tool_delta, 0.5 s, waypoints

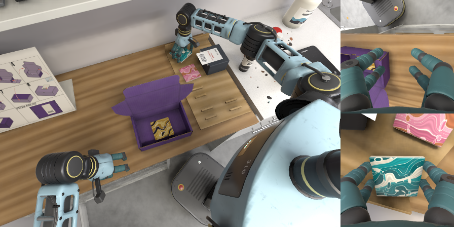R 71 696 646, 0 100 0, -69 0 -73, 84, tips 19 -50 132, 19 50 132, -19 50 132, -19 -51 132. L -176 588 50, 24 97 9, -92 26 -31, 46, tips 18 31 131, 19 -31 131, -19 -31 131, -19 31 131. Base. Camera 1638, 1 92 39, 100 -1 0

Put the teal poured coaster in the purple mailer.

R502501430500500500486t500513501i500480500m500478500r500520500 L501500500500500500499t500499500i500500500m500499500r500500500 B500500500
